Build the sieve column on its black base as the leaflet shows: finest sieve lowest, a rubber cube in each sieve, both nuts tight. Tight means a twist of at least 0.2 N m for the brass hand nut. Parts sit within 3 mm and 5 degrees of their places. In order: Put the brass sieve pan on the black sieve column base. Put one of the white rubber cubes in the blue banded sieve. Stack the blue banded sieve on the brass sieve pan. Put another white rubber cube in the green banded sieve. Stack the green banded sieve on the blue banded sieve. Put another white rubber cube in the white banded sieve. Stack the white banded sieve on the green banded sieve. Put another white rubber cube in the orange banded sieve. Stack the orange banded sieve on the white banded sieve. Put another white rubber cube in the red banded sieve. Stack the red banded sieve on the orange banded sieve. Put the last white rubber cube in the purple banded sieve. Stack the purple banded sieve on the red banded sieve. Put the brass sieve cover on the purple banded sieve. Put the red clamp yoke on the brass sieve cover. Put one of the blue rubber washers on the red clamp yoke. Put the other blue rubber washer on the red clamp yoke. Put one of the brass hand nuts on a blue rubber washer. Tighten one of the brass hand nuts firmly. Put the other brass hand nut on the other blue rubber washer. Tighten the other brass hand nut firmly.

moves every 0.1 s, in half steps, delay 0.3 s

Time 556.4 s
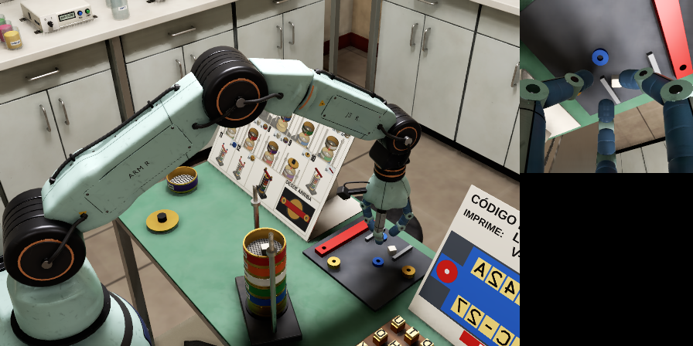C536 R559714479499600500537501593030t500477646i520511647m480511647e487615452

hold
hold
R497518500t500498500i502501500m498501500
R497534500
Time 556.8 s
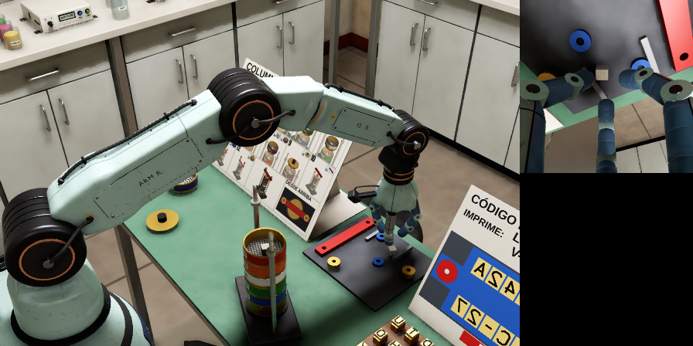C536 R563718483500600500535500594030t500477646i520511647m480511647e489620454

R499534501
R500524500
R500518500
R500518500
